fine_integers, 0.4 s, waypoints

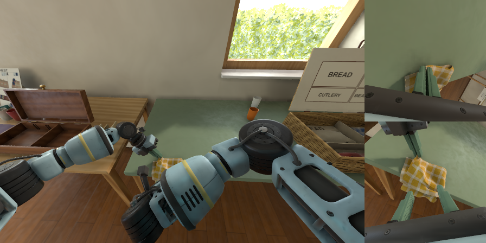R 410 86 72, 73 -2 -68, 41 -79 46, 50. L 549 138 25, 0 -56 -83, 0 -83 56, 2. Base. Head 3 39. Camera 192 4 539, 78 4 -63, 5 -100 0
40955,8593,7222,25071,8571,10866,4968,54902,13776,2528,25423,64,49,227,0,0,0,504,6798

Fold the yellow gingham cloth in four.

43415,8125,7283,27650,5914,8739,4968,54855,13765,2289,25504,65,3,406,2,-15,0,606,6810
